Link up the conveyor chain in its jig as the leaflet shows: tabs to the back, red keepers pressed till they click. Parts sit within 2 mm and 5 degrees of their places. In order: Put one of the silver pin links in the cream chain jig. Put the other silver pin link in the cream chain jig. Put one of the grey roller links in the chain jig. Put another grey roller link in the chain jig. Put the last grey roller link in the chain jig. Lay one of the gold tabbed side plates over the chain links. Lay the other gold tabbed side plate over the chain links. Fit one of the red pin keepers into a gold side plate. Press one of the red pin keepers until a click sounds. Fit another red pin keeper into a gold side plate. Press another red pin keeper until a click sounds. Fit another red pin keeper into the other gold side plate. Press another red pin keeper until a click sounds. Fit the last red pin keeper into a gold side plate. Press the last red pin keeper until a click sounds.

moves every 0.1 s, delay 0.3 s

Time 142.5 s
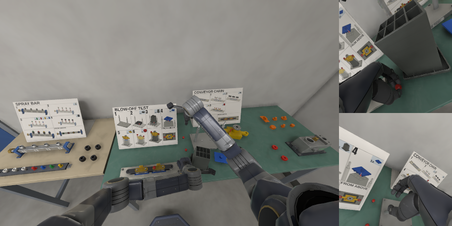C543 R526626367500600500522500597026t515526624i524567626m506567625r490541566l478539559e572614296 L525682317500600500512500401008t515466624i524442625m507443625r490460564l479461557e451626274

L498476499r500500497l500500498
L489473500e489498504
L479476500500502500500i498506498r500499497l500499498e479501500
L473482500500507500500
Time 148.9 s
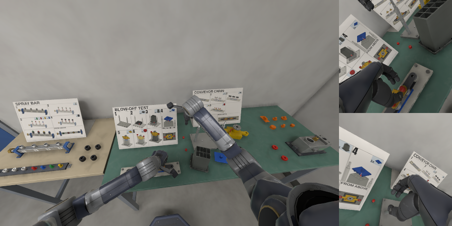C543 R526626367500600500522500597026t515526624i524567626m506567625r490541566l478539559e573614296 L491666319499600500470500405026t515474625i523433626m506433625r490460566l479461559e413626258

L534507530500507500500e522488539
L536507532501507499500e524484540
L536506533501508499500
L536506532501508499500
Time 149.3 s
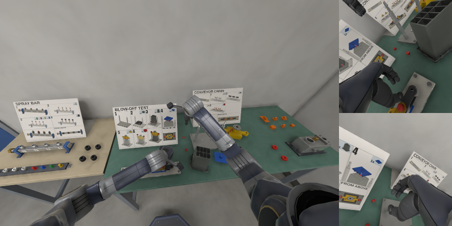C543 R526626367500600500522500597026t515526624i524567626m506567625r490541566l478539559e573614296 L501668328499600499464499407026t515474625i523433626m506432625r490460566l478461560e419625267

L534506530501508499500
L531505527501507499500
L525503523501506499500
L518502517501504499500
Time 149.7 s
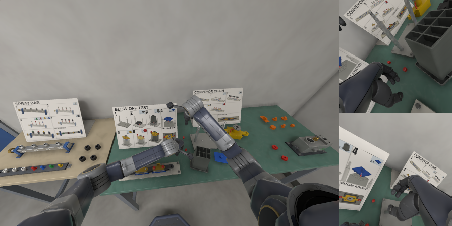C543 R526626367500600500522500597026t515526624i524567626m506567625r490541566l478539559e572614296 L517671342499600499453499412026t515474625i523433626m506432625r490460566l478461560e432618283

L510501510501502499500
L503500504
hold
hold
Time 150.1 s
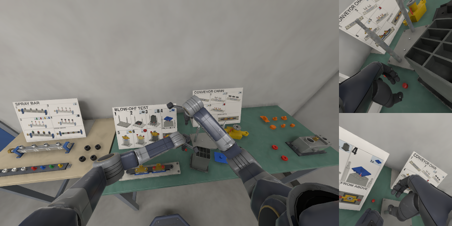C543 R526626367500600500522500597026t515526624i524567626m506567625r490541566l478539559e572614296 L527673351500600499446499416026t515474625i523433626m506432625r490460566l478461560e443611291

hold
hold
hold
hold
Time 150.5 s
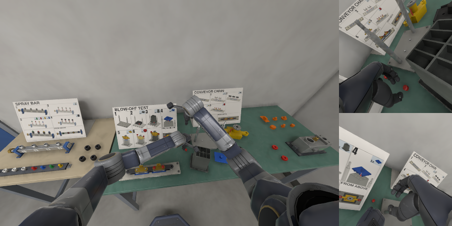C543 R526626367500600500522500597026t515526624i524567626m506567625r490541566l478539559e572614296 L527673352500600500446500416026t515474625i523433626m506432625r490460566l478461560e445611291

L498500498
hold
L499499499
hold
L500500499
L502504498500501500500e503497502
L504509497
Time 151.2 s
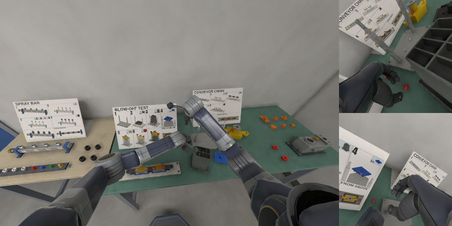C543 R526626367500600500522500597026t515526624i524567626m506567625r490541566l478539559e572614296 L527673352500600500446500416026t515474625i523433626m506432625r490460566l478461560e444611291

L504512497
L503515496
L502512497
L501508498t500494500i500505500m500504501
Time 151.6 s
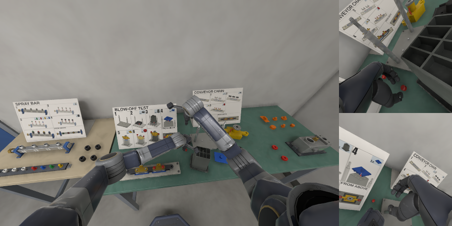C543 R526626367500600500522500597026t515526624i524567626m506567625r490541566l478539559e572614296 L528676352500600500445500416026t515474625i523433626m506432625r490460566l478461560e446611291

L500504498i500506500
L500502498t500494500i500506500m500505500
L499500499t500494500i500506500m500506500
Lt500495500i500506500m500506500
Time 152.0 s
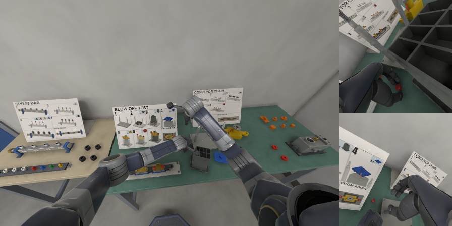C543 R526626367500600500522500597026t515526624i524567626m506567625r490541566l478539559e572614296 L529681351500600500445500416022t515471625i524435626m506434626r490460566l478461560e448612290

Lt500494500i500507500m500506500
Lt500498499i500504499m500502499
Lt500493497m500503498r500500499l500500499
Lt501488496i499504498m499505497r500500497l501500497
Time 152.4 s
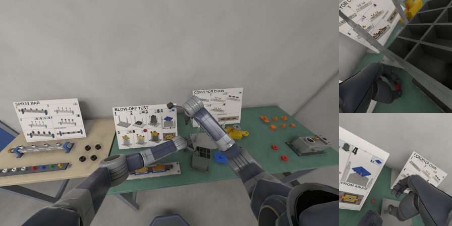C543 R526626367500600500522500597026t515526624i524567626m506567625r490541566l478539559e572614296 L529682351500600500445500416010t515466625i524442626m507440626r490460566l478461560e448612290

Lt501485495i499505498m499506497
Lr500500497l501499497
Lt501488496m500507497r500500497l501499497
Lr500500497
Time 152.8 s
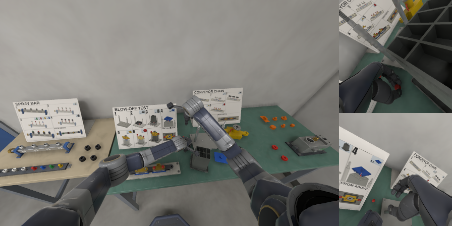C543 R526626367500600500522500597026t515526624i524567626m506567625r490541566l478539559e572614296 L529682351500600500445500416008t515465624i524444626m506441626r490460565l479461559e448612290

L499498499r500500497l500500498
L499488499r500500497l500500498
L497478497
L487473491r500499497l500499498
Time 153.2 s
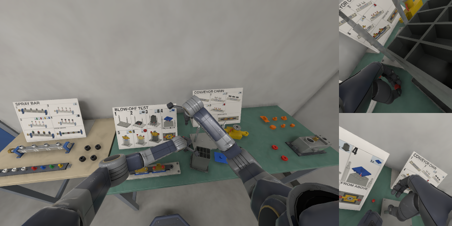C543 R526626367500600500522500597026t515526624i524567626m506567625r490541566l478539559e572614296 L529682351500600500445500416007t515464624i524444626m506440626r490460561l479460555e448612290

L474474485e467502496
L464481479500498500500
L458489475500496500500i498505498r499499499l500499499
L456493474500494500500
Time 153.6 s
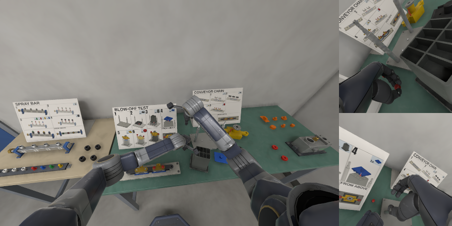C543 R526626367500600500522500597026t515526624i524567626m506567625r490541566l478539559e572614296 L525672349500600500446500416007t515464624i524444626m506440626r490459558l479460552e443612290

L456495474499493501500e466514469
L456496474499492501500r500498499e469512467
L456495474500492501500e471512462
L456495474500492500500e474511458
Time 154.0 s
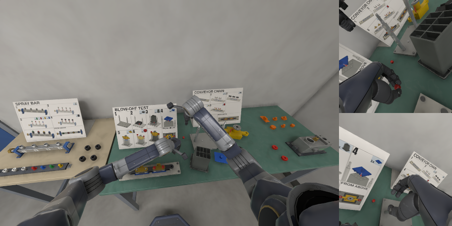C543 R526626367500600500522500598026t515526624i524567626m506567625r490541566l478539559e573614296 L508667339501600501452501412007t515464624i523444625m506441626r490458557l478458551e426618280

L456495474499493500500e476507457
L456496473499493501500e476502459
L457497474499494501500e474496461
L460500477499496501500e473490466
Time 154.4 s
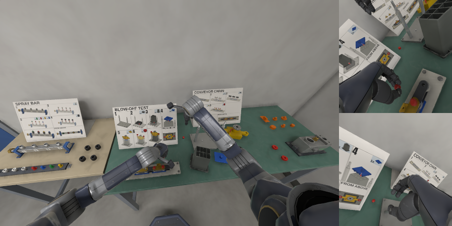C543 R526626367500600500522500598026t515526624i524567626m506567625r490541566l478539559e573614296 L488665328501600502463502407007t515464624i523444625m506441626r490457556l478458551e413624263

L465504480
L477510485
L488512491499500500500t501490497m500506497
L495508496t501491498i499504499m500506498
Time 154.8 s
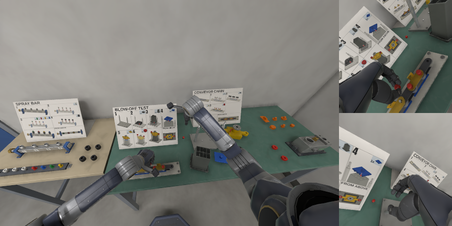C543 R526626367500600500522500598026t515526624i524567626m506567625r490541566l478539559e573614296 L471664318500600502470502405007t515464624i523444625m506441626r490457556l478458551e402623245

Lt501492498m500505498
hold
hold
hold
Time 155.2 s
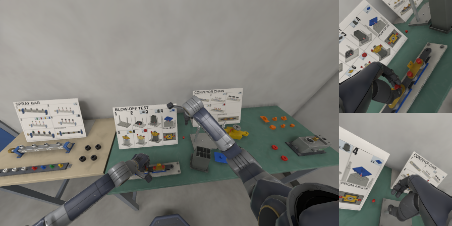C543 R526626367500600500522500598026t515526624i524567626m506567625r490541566l478539559e573614296 L466668315500600501470501405008t515465625i523444626m506440626r490457556l478458551e397619239

hold
hold
L501499499
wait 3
L501502499
L501503499500499500500
L501503499
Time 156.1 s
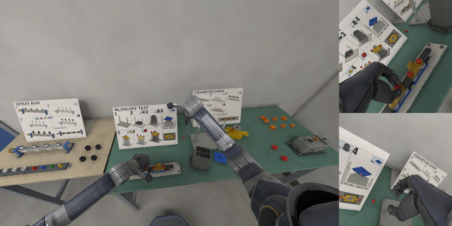C543 R526626367500600500522500597026t515526624i524567626m506567625r490541566l478539559e573614296 L466668315500600501470501405008t515465625i523443626m506440626r490457556l478458551e397620239

L500503499
L500503499
L500503499
hold
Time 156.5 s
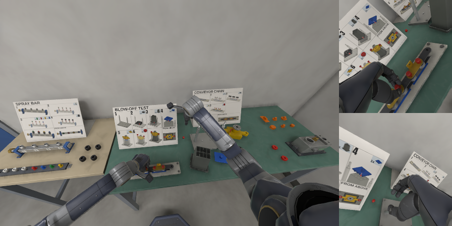C543 R526626367500600500522500597026t515526624i524567626m506567625r490541566l478539559e573614296 L466669315500600500471500404008t515465625i523443626m506440626r490457556l478458551e398620239

hold
hold
L500501499
L500503499t501493498i500503499m500504499
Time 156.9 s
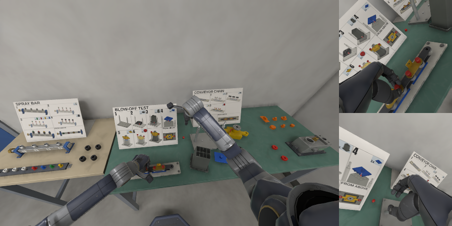C543 R526626367500600500522500597026t515526624i524567626m506567625r490541566l478539559e573614296 L466670315500600500471501404008t515465625i523444626m506441626r490457556l478458551e398620238

Lt500498500i500501500m500501500
L501501499t500501500i500499500m500499500
Lt500502500i499498500m500498500
Lt500503500i500496500m500497500
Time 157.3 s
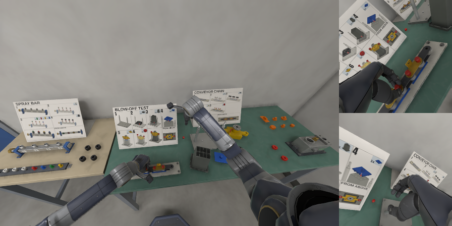C543 R526626367500600500522500597026t515526624i524567626m506567625r490541566l478539559e573614296 L466671315500600500471500404008t515465625i524444626m507440626r490457556l478458551e398620238

Lt500504500i500495500m500496500
Lt500504500i500493500m500496500r500502503l500500503
Li500496499m500498499r500501503l500501503
Lm500500499r500502506l501502506
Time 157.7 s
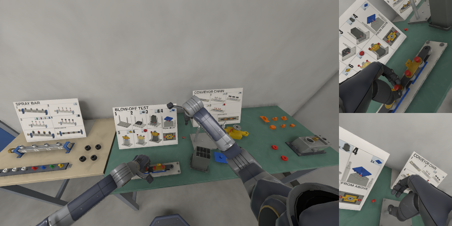C543 R526626367500600500522500597026t515526624i524567626m506567625r490541566l478539559e573614296 L466671315500600500471500404014t515468625i523441626m507438626r490457556l478458551e398620238

L500496499t501500500r500501503l500501504
L500491499t501497499r500502507l501501505
L499490500t500493499i500503500m500505500r500501505
L499492500
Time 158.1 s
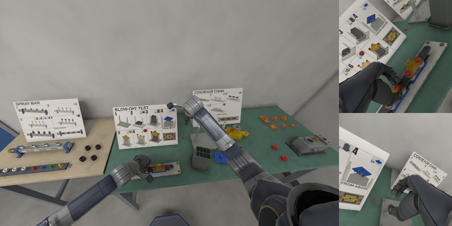C543 R526626367500600500522500597026t515526624i524567626m506567625r490541566l478539559e573614296 L466671315500600500471500404021t515471625i523436625m507435625r490459561l479460556e398620238

L500495500t500496500i500503500m500505500
L500497500t500497500i500503500m500505500
L499500500t500497500i500503500m500505500
Lt500497500i500504500m500505500
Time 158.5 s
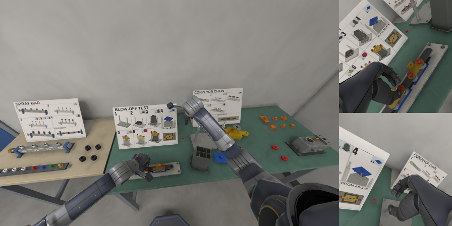C543 R526626367500600500522500597026t515526624i524567626m506567625r490541566l478539559e573614296 L466668315500600500471501404011t515465624i523438625m507440625r490460566l479461559e397620239

L500503499t500497500i500504500m500505500
L500505499t500497500i500504500m500505500
L501506499t500497500i500504500
L501508498t500496500i500504500
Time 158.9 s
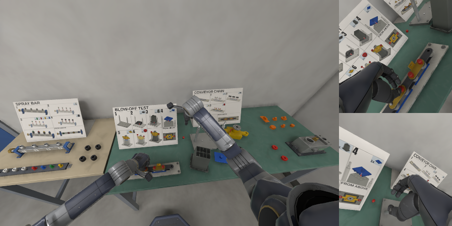C543 R526626367500600500522500597026t515526624i524567626m506567625r490541566l478539559e573614296 L465668316500600500471500404003t515462624i523442625m507445625r490460566l479461559e397620239

L501509497i500504500
L500510497t500497499i500501500m500502500
L500511498t501493497i499501499m499504498r500500498l500500499
Lr500500497l500500497
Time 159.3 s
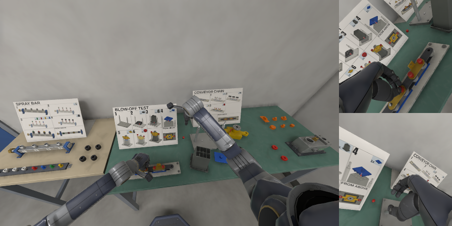C543 R526626367500600500522500597026t515526624i524567626m506567625r490541566l478539559e573614296 L465669316500600501471502404000t515461625i524446625m506449625r490460566l479461559e398620239

L500507497
L500501498m500504499r500500498
L501495498t501496498i500499500m500502499
L501489498t500504500i501493501m501494500r500500501l500500501
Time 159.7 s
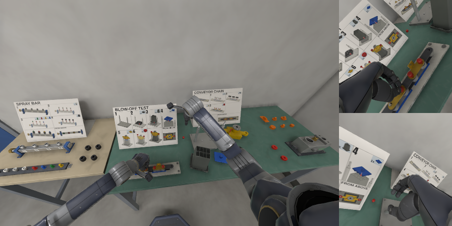C543 R526626367500600500522500597026t515526624i524567626m506567625r490541566l478539559e572614297 L465669317500600501471502404000t515460624i523448624m506448625r490460564l479461558e397620240

L500489498t500513501i501490501m500488501r500500502l500500502
L500495498t499515501i501487500m500484501
Li500491500r500500502l500500502
hold
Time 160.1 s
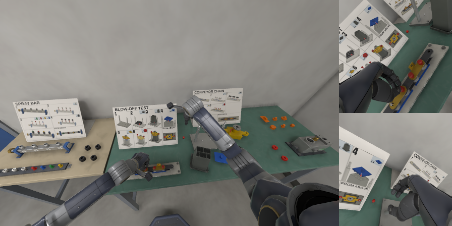C543 R526626367500600500522500598026t515526624i524567626m506567625r490541566l478539559e573614296 L465666316500600500471501404000t515460623i523444625m506446624r490460563l479461557e397620239

hold
R500506500 L495496499
R499517502 L487491499
R497529505 L476486499
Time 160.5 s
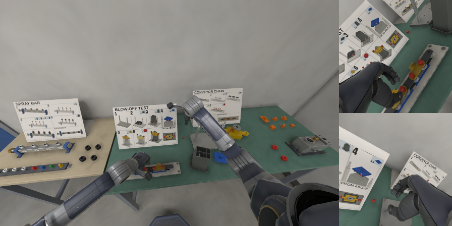C543 R526626367500600500522500597026t515526624i524567626m506567625r490541566l478539559e573614296 L465666316500600500471500404025t515473624i524434625m506433625r490460566l478461559e397620240

R496538507e498510491 L467482499
R495544508e497510491 L461479499
R496547508e495510491 L460477499
R496547508 L459476499499500500500
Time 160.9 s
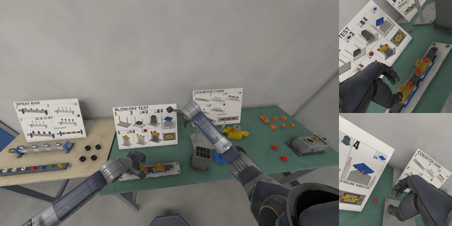C543 R525636369500600500522500598026t515526624i524567626m506567625r490541566l478539559e572616294 L458661316500600501471501404026t515474624i524433625m506432625r490460566l478461559e393616238

R497547509501501500500 L460477499
R501544508 L463479500
R506539507 L467481500
R512530505 L474484499
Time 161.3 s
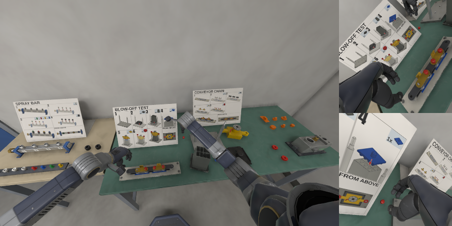C543 R524656373500600499522501597026t515526624i524567626m506567625r490541566l478539559e570621290 L440651316500600500471500404026t515474624i524433625m506432625r490460566l478461559e383602231

R515518502 L481488499
R512508500 L489493499
R506502500 L496497499
hold
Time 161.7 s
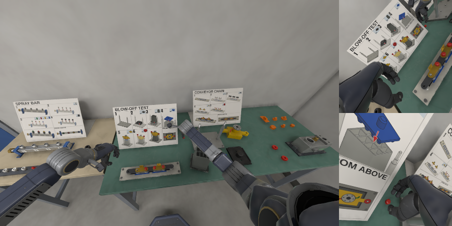C543 R527672376500600500523500597026t515526624i524567626m506567625r490541566l478539559e568623287 L426644316500600500471500404026t515474624i524433625m506432625r490460566l478461559e378591224

hold
hold
hold
hold
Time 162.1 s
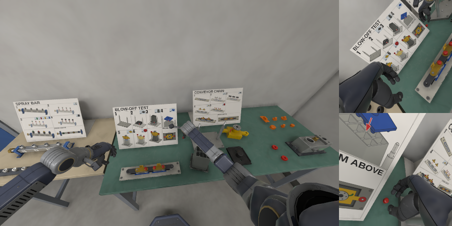C543 R529673377500600500523500597026t515526624i524567626m506567625r490541566l478539559e569624286 L424642316500600500471500404026t515474624i524433625m506432625r490460566l478461559e377589223

R502499499e503497503 L502500498
hold
R502499499500500500500
R501500499
L501499499
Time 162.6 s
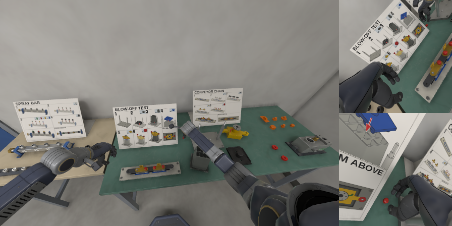C543 R529673377500600500523500597026t515526624i524567626m506567625r490541566l478539559e570624286 L424643316500600500471500404026t515474624i524433625m506432625r490460566l478461559e377589223

R500501499
R498505500
R496510500
R496513500500499500500
R497515500
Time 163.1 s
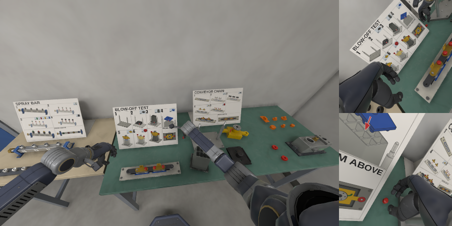C543 R529674377500600500523500597026t515526624i524567626m506567625r490541566l478539559e570623286 L425642316500600500471500404026t515474624i524433625m506432625r490460566l478461559e377589223

R498512500
R500508499t500505500i500494500m500495500
R500504499
R501502499i500494500m500495500
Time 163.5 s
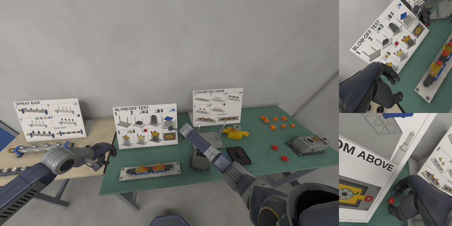C543 R527680377500600500522500598026t515526624i524567626m506567625r490541566l478539559e568624287 L424642316500600500471500404026t515474624i524433625m506432625r490460566l478461559e377589223

Rt499504500i500494500m500495500
Ri500494499m500495500
Rt500503500i500493499m500495500
Rt500499500i500494500m500495500
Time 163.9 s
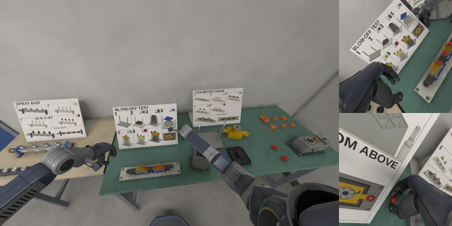C543 R527682378500600500522500598016t516531624i524561626m506562625r490541566l478539559e567624287 L424642316500600500471500404026t515474624i524433625m506432625r490460566l478461559e377589223

Rt500503499i499499499m500499499
Rt501508498i499498499m500498499r500500498l501500499
Rt501514496i499497498m500498498r500500497l501500497
Rm500496498
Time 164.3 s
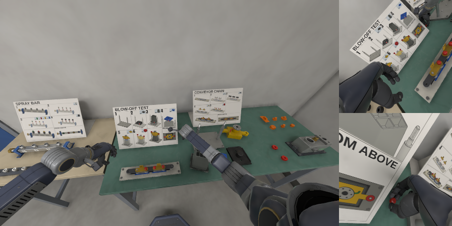C543 R527681378500600500522500598010t515531625i525556626m506557626r490541566l478539559e567624287 L424642316500600500471500404026t515474624i524433625m506432625r490460566l478461559e377589223

Ri499494498m500495498r500500497l501500497
Rt501510497m500494497r500500497
R500498499l500500498
R500487499r500500497l500500498
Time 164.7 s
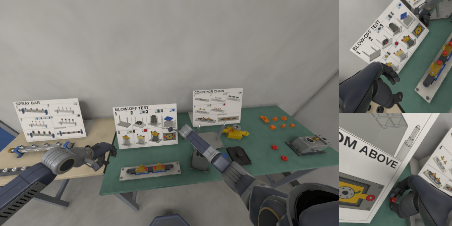C543 R527682377500600500522500598008t515535624i524556625m506558625r490541564l479539557e567624287 L424642316500600500471500404026t515474624i524433625m506432625r490460566l478461559e377589223

R499474496
R495466484m499495498r500500497l500501498
R491464471500498500500e507505489
R487467462500494500500e508507484
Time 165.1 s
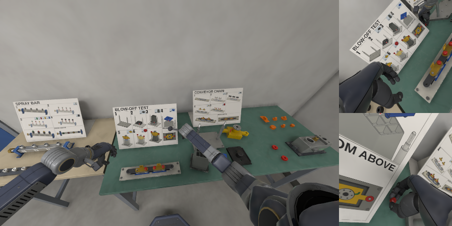C543 R527678377500600500522500598007t515534624i524556625m506558625r490540560l479539554e568624287 L424643316500600500471500404026t515474624i524433625m506432625r490460566l478461559e377589223

R484472457500491500500m500495498r499501498l500501499
R480477455499489500500
R477480455499488500500
R473484456500488500500r500501499l500501499
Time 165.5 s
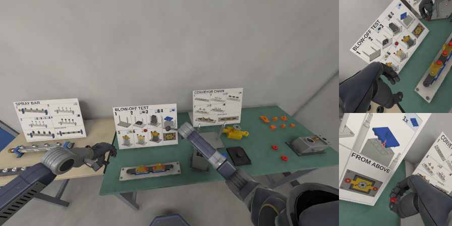C543 R522663364500600501516499599007t515534624i524556625m506558625r490540558l479540552e571626282 L424643316500600500471500404026t515474624i524433625m506432625r490460566l478461559e377589223

R469488457500488500500e496506490
R466491458499487500500
R465494460499487500500
R463496462500488500500
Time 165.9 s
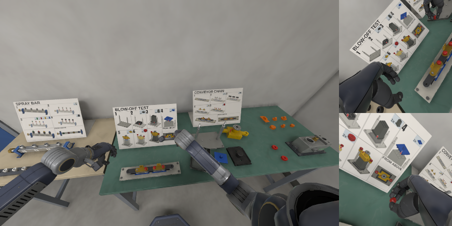C543 R511655345500600501499499600007t515534624i524556625m506558625r490542556l478542551e570631272 L424643316500600500471500404026t515474624i524433625m506432625r490460566l478461559e377589223

R461498463500488500500
R460499464499488500500e488497512
R458501466500488500500e486495517
R457503469500488500500e483495518
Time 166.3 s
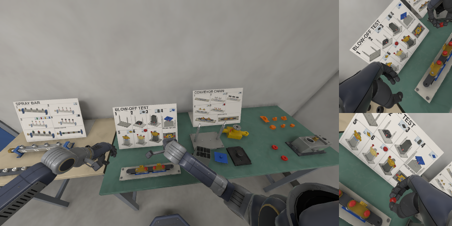C543 R495653328500600501480499598007t515534624i524556625m506558625r490542556l478542551e566633270 L424642316500600500471500404026t515474624i524433625m506432625r490460566l478461559e377589223

R456506473500488500500e479494519
R454510482500488501500e476491521
R454515492500489501500e475490521
R461520502500492501500e477490517
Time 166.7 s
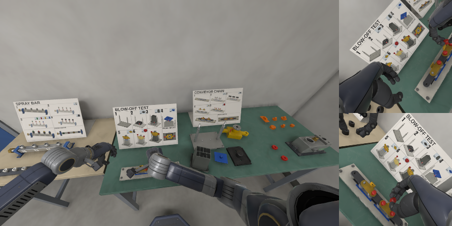C543 R476654314501600501462499593007t515534624i524556625m506558625r490542556l478542551e560631277 L424643316500600500471500404026t515474624i524433625m506432625r490460566l478461559e377589223

R470523509500496501500
R482523508500498501500
R492519504
R499510502
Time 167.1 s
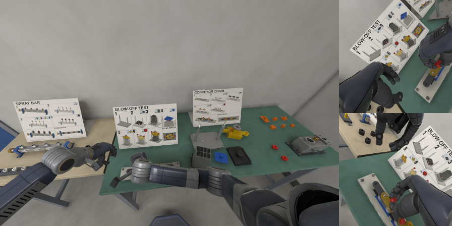C543 R457661312501600501450499586007t515534624i524556625m506558625r490542556l478542551e549627286 L425642316500600500471500404026t515474624i524433625m506432625r490460566l478461559e377589223

hold
hold
hold
R501500499
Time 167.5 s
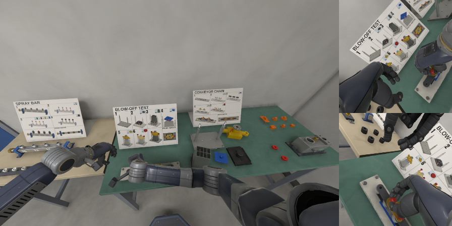C543 R453668314500600501449499586007t515534624i524556625m506558625r490542556l478542551e545626286 L425642316500600500471500404026t515474624i524433625m506432625r490460566l478461559e377589223

R500501499500500501500
R500502499
R501502500
R501502500
R502503499
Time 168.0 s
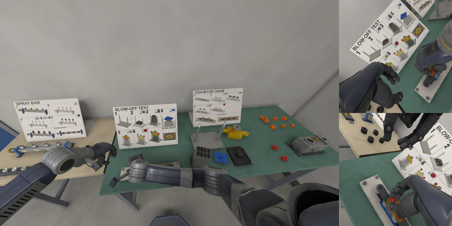C543 R453668314500600501449499586007t515534624i524556625m506558625r490542556l478542551e546626286 L425643316500600500471500404026t515474624i524433625m506432625r490460566l478461559e377589223

hold
R501500499
hold
hold
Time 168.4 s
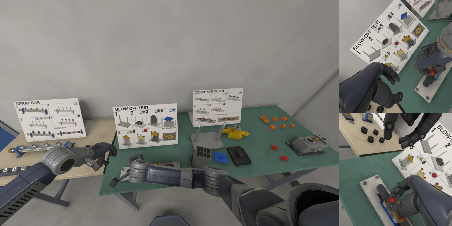C543 R453670314499600501449499586007t515534624i524556625m506558625r490542556l478542551e546627285 L425642316500600500471500404026t515474624i524433625m506432625r490460566l478461559e377589223

R501501499
R501502499t500508498i499496499m500496499r500501500
R501502499t500503500i499499500m500499500
Rt500499500i500501500m500501500r500499500
